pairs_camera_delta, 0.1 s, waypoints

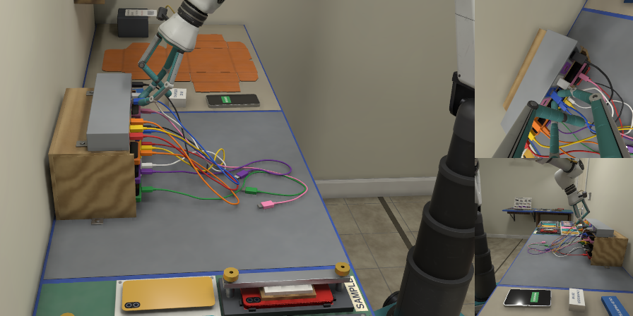R -217 -134 1320, -57 76 31, 81 44 39, 43, tips 0 53 154, 12 9 199, -12 9 199. Base. Camera 1596, 5 -86 -50

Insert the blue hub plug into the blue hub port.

position x=-7 y=+0 z=+0 rotation rx=+0.1 ry=-0.1 rz=+0.3 grip=-16 thumb thumb_x=+0 thumb_y=+0 thumb_z=+0 index index_x=-16 index_y=-9 index_z=-6 middle middle_x=+17 middle_y=-9 middle_z=-6 | base forward=+1 left=+0 turn_left=+0.0
